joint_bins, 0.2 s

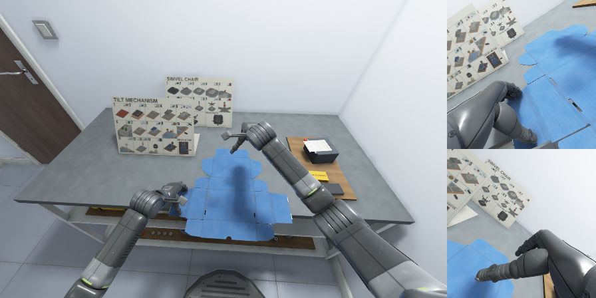R joints 45 12 -43 88 7 -72 40, 607 -52 953, 26 3 -97, 96 8 26, 53, tips 73 -11 109, 22 60 128, 4 53 114, -12 52 116, -27 56 110. L joints -3 23 -13 112 17 -62 24, 405 203 779, 3 -17 -98, -100 0 -3, 88, tips 15 5 125, 21 -98 125, 4 -98 126, -12 -99 122, -28 -99 105. Torso joints 347. Base. Head 4 45. Camera 75 6 1441, 70 4 -71, 6 -100 0

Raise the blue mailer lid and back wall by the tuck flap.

130 127 128 124 130 131 126 120 134 129 124 128 126 128 129 124 126 128 122 124 128 127 127 126 127 128 130 125 131 129 244 128 128 128 128 128 128 128 128 128 128 128 128 128 128 128 128 128 128 128 128 128
